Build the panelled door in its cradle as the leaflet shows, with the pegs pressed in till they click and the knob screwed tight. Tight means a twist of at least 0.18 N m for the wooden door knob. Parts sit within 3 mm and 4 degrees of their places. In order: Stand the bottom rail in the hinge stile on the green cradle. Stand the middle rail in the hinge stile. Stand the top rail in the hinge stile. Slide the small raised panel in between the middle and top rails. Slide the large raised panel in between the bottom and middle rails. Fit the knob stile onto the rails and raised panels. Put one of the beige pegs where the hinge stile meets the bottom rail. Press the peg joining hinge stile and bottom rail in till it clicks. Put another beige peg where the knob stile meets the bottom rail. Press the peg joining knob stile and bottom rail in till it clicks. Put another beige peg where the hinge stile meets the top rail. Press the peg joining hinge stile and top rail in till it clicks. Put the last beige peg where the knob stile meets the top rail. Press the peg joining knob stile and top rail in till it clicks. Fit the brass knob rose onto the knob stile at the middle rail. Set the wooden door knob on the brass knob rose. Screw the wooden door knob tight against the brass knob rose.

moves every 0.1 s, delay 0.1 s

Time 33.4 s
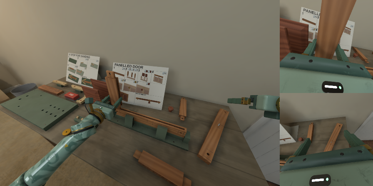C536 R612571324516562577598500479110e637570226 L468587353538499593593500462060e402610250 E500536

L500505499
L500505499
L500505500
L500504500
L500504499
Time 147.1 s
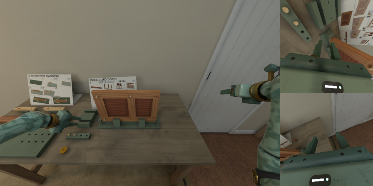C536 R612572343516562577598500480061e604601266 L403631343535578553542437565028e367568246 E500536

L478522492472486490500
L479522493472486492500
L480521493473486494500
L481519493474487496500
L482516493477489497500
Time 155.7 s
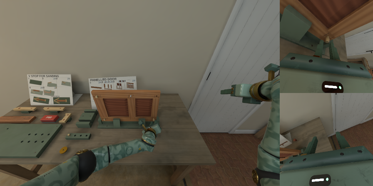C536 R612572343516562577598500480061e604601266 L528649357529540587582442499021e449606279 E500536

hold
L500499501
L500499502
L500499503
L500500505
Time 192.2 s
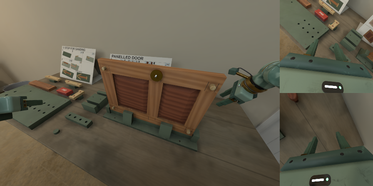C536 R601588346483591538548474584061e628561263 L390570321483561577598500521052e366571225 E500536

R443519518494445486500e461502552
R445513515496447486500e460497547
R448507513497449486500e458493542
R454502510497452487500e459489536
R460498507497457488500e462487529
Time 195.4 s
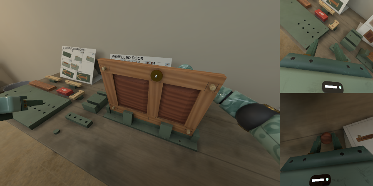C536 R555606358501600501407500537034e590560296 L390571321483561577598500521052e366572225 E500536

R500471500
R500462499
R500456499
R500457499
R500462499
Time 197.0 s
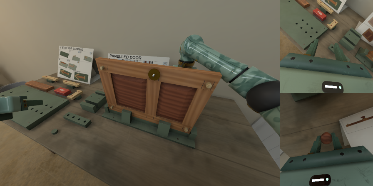C536 R555578358501600500407501537034e589543296 L390571321483562577598500521052e367572224 E500536

B447513436
B444514431
B445514431
B449512437
B457510448
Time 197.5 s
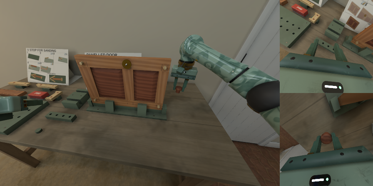C536 R555578359500600501407500537034e589543298 L390570321483561577598500521052e366572225 E500536

B468507461
B482504478
hold
hold
hold
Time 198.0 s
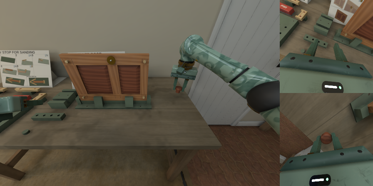C536 R555578358500600501407500537034e589543298 L390570321483561577598500521052e366572225 E500536

hold
hold
hold
hold
R499495500502496500500
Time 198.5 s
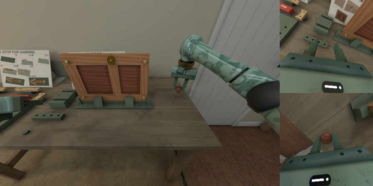C536 R555578358501600501407500537034e589543297 L390570321483561577598500521052e366572225 E500536

R497489500505491500500
R494480499510484499500
R489474497513478498500
R482471493516474495500
R476470489518472493500
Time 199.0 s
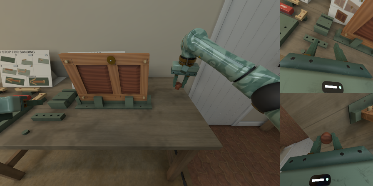C536 R553571358501599514401498516034e591543296 L390570321483561577598500521052e366572225 E500536

R470471485518472492500
R464473482518472490500
R459476480518473488500
R455477478518473486500
R452479477518475484500
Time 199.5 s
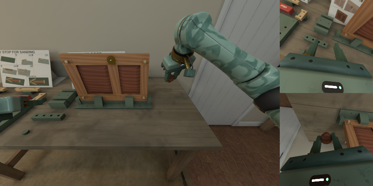C536 R536556350501588547407518468034e591542296 L390570321483561577598500521052e366572225 E500536

R450481477518476483500e470493509
R450483479518478482500e468487508
R452484481517480481500e468480505
R452485482517482480500e464476503
R451486483518482478500e460478501
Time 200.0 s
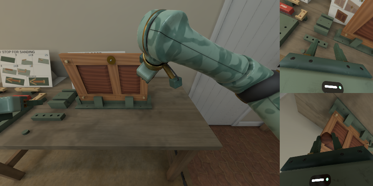C536 R510547339501568574440559446034e576535300 L390571321483561577598500521052e366572225 E500536

R451488486518483476500e457478498
R453488491519485474500e458481496
R458489496519487474500e459492496
R462491501519488473500e463503497
R468492509518490472500
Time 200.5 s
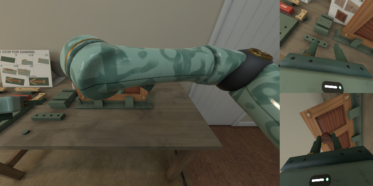C536 R483539334501536593495593464034e550525299 L390570321483561577598500521052e367572225 E500536

R473492515518492472500
R480493521518495473500
R487494524516496476500
R494496521511498482500
R498497515507499488500
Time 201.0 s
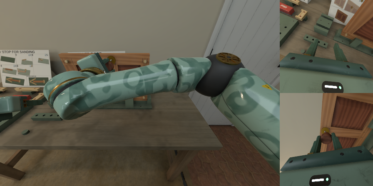C536 R471536343500505600543590496034e541526297 L390570321483561577598500521052e367572225 E500536

R500499508504499494500
hold
hold
hold
hold
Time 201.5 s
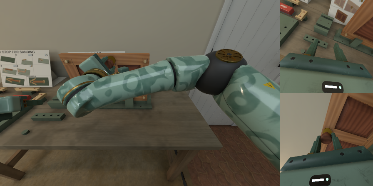C536 R471536346500500600550587500034e542525297 L390570321483561577598500521052e366572225 E500536

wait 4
R499500503
R498501507
R496502511499500500500
R494503513
R495502513
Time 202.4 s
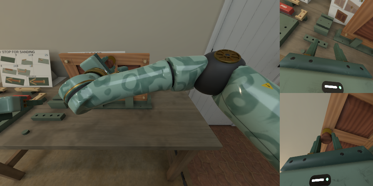C536 R469537350500501600550587499034e540525296 L390570321483561577598500521052e366572225 E500536

R497502511499499500500
R499501509
R500500508
R500499509499500500500
R500498509498500500500
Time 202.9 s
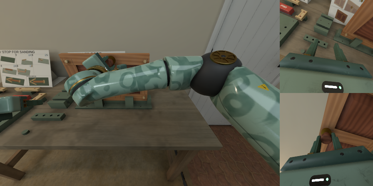C536 R468538355499502600550587499034e539525296 L390570321483561577598500521052e366572225 E500536

R501498510497500500500
R500499509496500501500
R500499507
R500499505499500500500
hold
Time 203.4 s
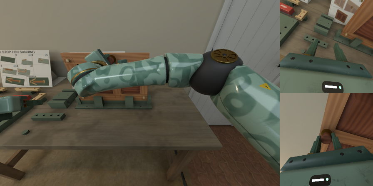C536 R468537360499506600549587495034e539525296 L390570321483561577598500521052e366572225 E500536

hold
hold
R501500497501500505500
R501501494503500510500
R500501492503501517500
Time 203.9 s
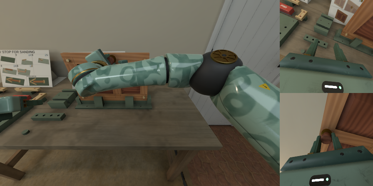C536 R468537360499505600546589496034e539525296 L390570321483561577598500521052e367572225 E500536

R500501492503501523500
R500501495502500527500
R501500498501500530500
R501500499500500540500
R501500500500500550500
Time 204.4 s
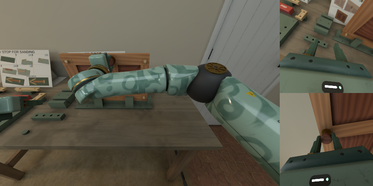C536 R468538357499501600500600499034e540532298 L390570321483561577598500521052e367572225 E500536

R501499500499500556500
R501499500499500557500
R500500499500501557500e496529499
R500500499500501557500
R500499499500500557500
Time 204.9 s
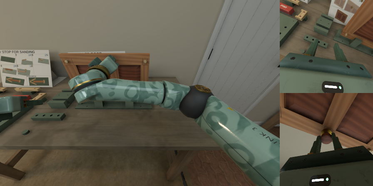C536 R468538357499500600410543499034e539551299 L390570321483561577598500521052e367572225 E500536

R501499500500500557500
R501499499500500556500
R501500499500500553500
R501500499500500541500e492516494
R501500499500500527500
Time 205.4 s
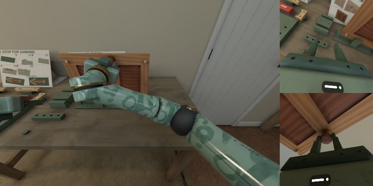C536 R468538357500499600410456500034e535563296 L390571321483561577598500521052e367572225 E500536

R501499500500500520500
R501499500499500519500
R501499499499500518500
R501500499500500521500
R501500499500501534500
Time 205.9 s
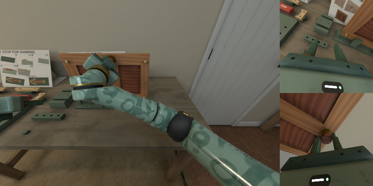C536 R468538357500500600437422500034e532569293 L390571321483561577598500521052e367572225 E500536

R501499500500501548500e491512492
R501500500500501555500e494506495
R501500500500501556500e499500499
R501500499500500557500e499499500
R501500500499500556500e499500500
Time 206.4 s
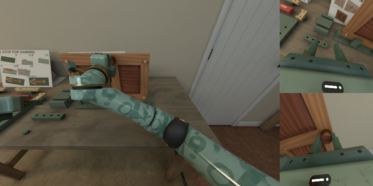C536 R468538357501500600529404500034e530572291 L390571321483561577598500521052e367572225 E500536

R501500500499500556500e499499500
R501500500499501557500e500498501
R501500500500501557500e500499500
R501500500500500557500e500501500
R501500500500500558500e500502499
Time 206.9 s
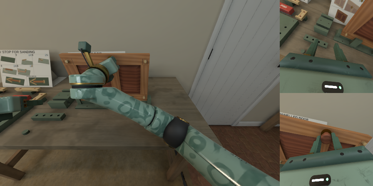C536 R468538357501501600594465500034e529572291 L390571321483561577598500521052e367572225 E500536

R501500500500500557500e499501500
R501500500499500557500e500501500
R501500500499500556500e500501500
R501500500500501557500e498503498
R501500500500501555500
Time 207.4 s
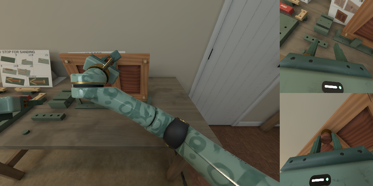C536 R468538358499502600577564500034e530572291 L390570321483561577598500521052e367572225 E500536

R501500500500501546500e491512490
R501500499500500533500
R501500499500500518500
hold
hold
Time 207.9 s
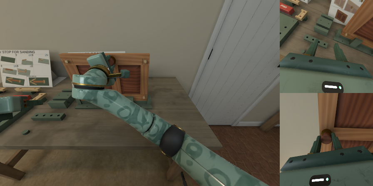C536 R468538357499501600526597500034e527577287 L390571321483561577598500521052e367572225 E500536

R501499500499500503518
R501499500499500505500
R501500500500501501500
R501500499500501494500
R501500499500500484500
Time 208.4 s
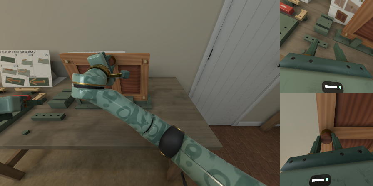C536 R468538357499501600525597499034e526577287 L390571321483561577598500521052e367572225 E500536

R501500500500500474500e507490509
R500499500500500460500
R499499499499500447500e512480514
R500499499499500442500
R501499500500500441500e513476513
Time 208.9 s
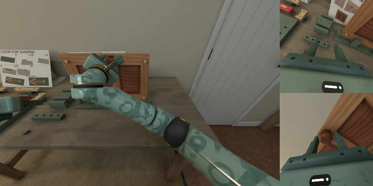C536 R468538357500502600580560499052e530572291 L390570321483561577598500521052e367572225 E500536

R500499500500499441500
R500499500500499441500e511473510
R500500499499500442500
R501500500500500442500e508471508
R500500499500500442500
